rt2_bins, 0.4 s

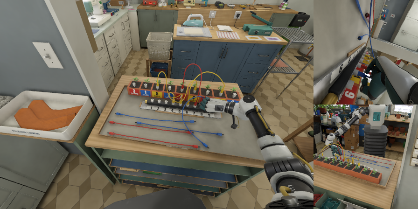R 571 -412 82, 93 7 -36, -6 100 5, 5, tips 18 32 107, 18 62 108, 7 42 71, -10 41 62, -22 40 57. Base. Head -12 45. Camera 80 -22 644, 68 -14 -72, -21 -98 0

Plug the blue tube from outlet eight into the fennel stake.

0 88 136 141 128 128 128 225 128 128 127 129 128 128 128 127 131 128 127 131 128 128 128 128 128 128 128 128
